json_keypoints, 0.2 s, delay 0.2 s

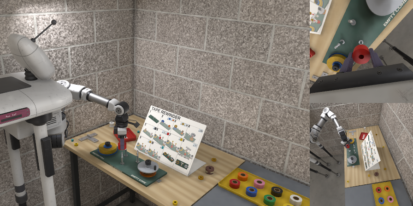R 619 -63 138, 1 0 -100, -65 -76 0, 46. Base. Camera -405 -1215 996, 69 62 -36, 68 -74 3
{"arm": {"points": [618.4, -62.2, 258.2, 640.7, -37.7, 138.2, 597.6, -87.8, 138.1]}, "base": [0.0, 0.0, 0.000]}

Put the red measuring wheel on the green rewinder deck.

{"arm": {"points": [619.7, -60.9, 247.4, 638.8, -40.1, 127.4, 602.1, -82.6, 127.3]}}
